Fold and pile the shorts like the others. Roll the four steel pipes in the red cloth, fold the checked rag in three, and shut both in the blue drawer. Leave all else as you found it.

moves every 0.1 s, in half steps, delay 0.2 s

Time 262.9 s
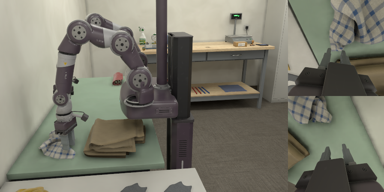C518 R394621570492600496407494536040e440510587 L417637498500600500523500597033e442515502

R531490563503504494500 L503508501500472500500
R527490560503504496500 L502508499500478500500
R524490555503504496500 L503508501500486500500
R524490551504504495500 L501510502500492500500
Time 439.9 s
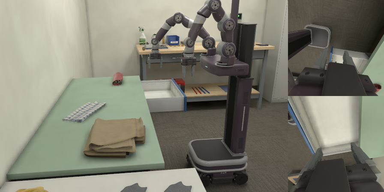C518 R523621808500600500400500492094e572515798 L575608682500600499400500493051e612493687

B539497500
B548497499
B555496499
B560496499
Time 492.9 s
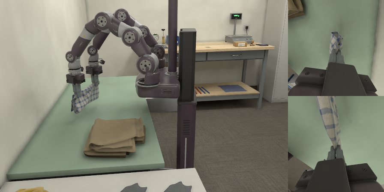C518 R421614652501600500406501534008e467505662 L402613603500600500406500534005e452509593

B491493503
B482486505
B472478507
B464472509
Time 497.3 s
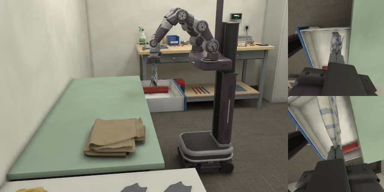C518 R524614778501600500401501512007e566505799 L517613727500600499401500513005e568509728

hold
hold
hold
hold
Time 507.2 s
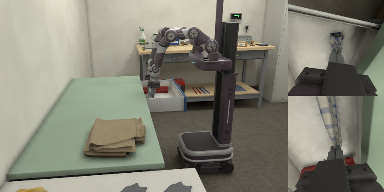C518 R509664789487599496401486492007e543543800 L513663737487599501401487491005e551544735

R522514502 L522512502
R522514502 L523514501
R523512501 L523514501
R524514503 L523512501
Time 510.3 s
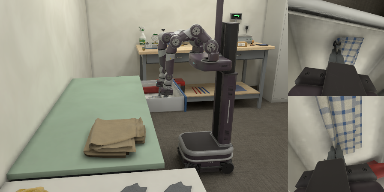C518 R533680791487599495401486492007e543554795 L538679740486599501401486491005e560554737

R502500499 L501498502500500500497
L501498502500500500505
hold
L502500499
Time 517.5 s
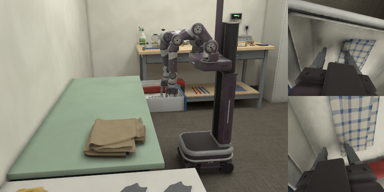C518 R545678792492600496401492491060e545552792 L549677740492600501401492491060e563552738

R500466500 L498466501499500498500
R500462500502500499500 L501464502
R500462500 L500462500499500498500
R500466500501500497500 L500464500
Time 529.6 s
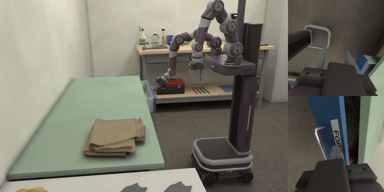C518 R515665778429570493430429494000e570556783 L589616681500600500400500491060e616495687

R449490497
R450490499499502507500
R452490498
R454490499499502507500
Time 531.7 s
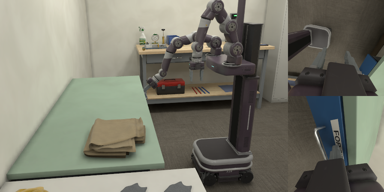C518 R495665776427568493432427494000e567563782 L589616681501600500400501491060e616495687

R474490502
R474490502
R476490501
R476490501
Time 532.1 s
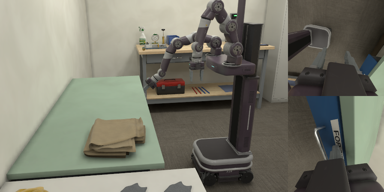C518 R493665776427568493432427494000e567564782 L589616681501600500400501491060e616495687

R474490502
hold
R473490500
hold
hold
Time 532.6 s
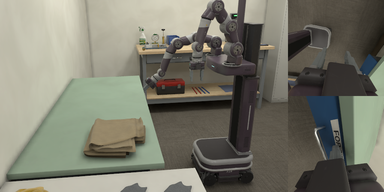C518 R492665776428569493432427494000e567565782 L589616681500600500400500491060e616495687

R476488501
R481488503
R488486504
R497486504
R507484505
R519484506
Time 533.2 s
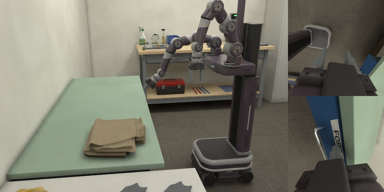C518 R492665776427569493432427494000e567564782 L589616681501600500400501491060e616495687

R529492503
R530490502500500500510
R535490502
R538486503499500498508
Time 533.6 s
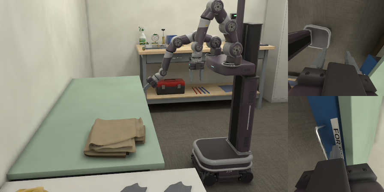C518 R496663776426567494434425494000e567561782 L589616681501600500400501491060e616495687

R543482505500500496500
R548478506501500493509
R556472507502500490500
R562470506501500488509
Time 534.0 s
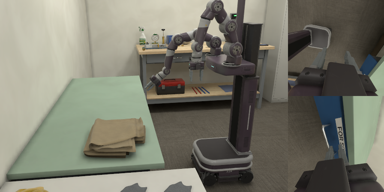C518 R504660777427568493432427494018e569555783 L589616681501600500400501491060e616495687

R564466505501500488500
R565466507502500486509
R567464508502500486500
R567464508502500486508
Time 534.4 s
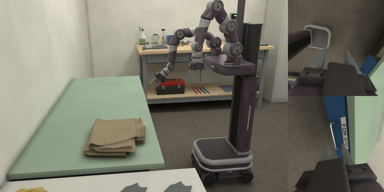C518 R516654778432573494427432494036e572544783 L589616681501600500400501491060e616495687

R565464507502500486500
R562464506502500486509
R556468504502500486500
R550470505501500488509e517456502 Le500500500
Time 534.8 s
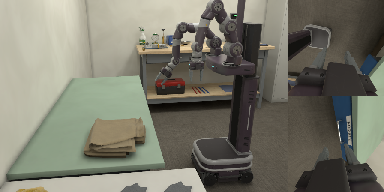C518 R531646779440580495420440493053e578532783 L589616681501600500400501491060e616495687

R543474505502500490500
R536478504500500491509
R526484502501500493500
R517490502
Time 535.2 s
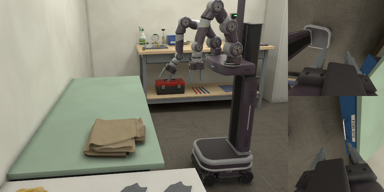C518 R541640780447585496416447493071e582522784 L589616681501600500400501491060e616495687

hold
R503498501
hold
hold
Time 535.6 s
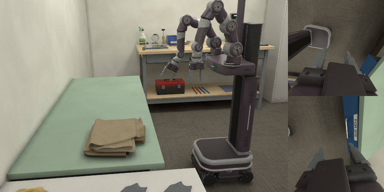C518 R545638781450586496414450493080e584519784 L589616681501600500400501491060e616495687

hold
hold
hold
hold
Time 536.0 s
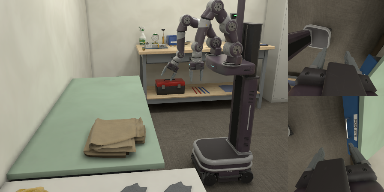C518 R545638781450586496414450493080e584519784 L589616681501600500400501491060e616495687

hold
hold
hold
hold
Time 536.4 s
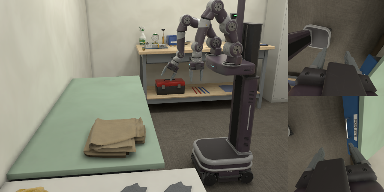C518 R545638781450586496414450493080e584519784 L589616681501600500400501491060e616495687

done
